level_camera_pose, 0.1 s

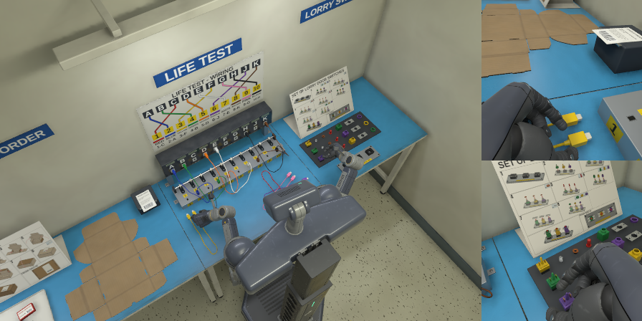R 381 1680 1116, -61 76 21, 32 0 95, 12, tips 15 28 124, 15 66 125, 7 43 74, -10 40 66, -21 39 60. L -317 1809 834, -33 77 55, 85 0 52, 12, tips 15 -28 124, 15 -66 125, 6 -43 74, -10 -41 66, -21 -39 59. Base. Camera 1855, -4 84 54, 100 5 0
R595920529439576521532500595012t500500500i500500500m500500500r500500500l500500500 L421952458467577555585500552012t500500500i500500500m500500500r500500500l500500500 B500500500

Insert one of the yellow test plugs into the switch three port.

R595920529439577521532500595011t499501500 L419953460466577554585500553012m500499500l500500499
